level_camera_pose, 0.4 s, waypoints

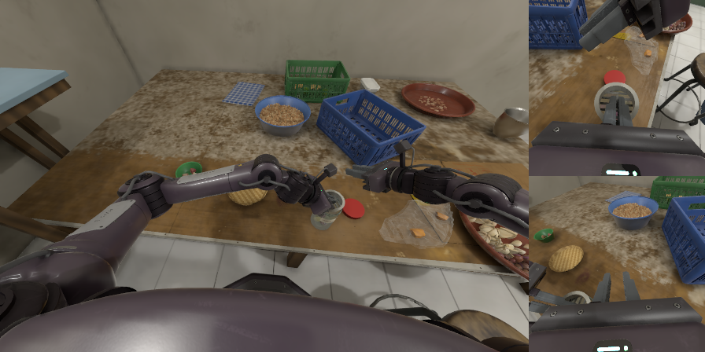R 290 445 370, -42 58 70, 86 1 51, 22. L 215 500 290, 71 67 21, 28 0 -96, 3. Base. Head 5 52. Camera 669, 0 79 61, 100 0 0
R572611343458558570586501551022 L554625323571567521528500404003 B500500500 E500500

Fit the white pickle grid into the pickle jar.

L554630323571567521528500404003
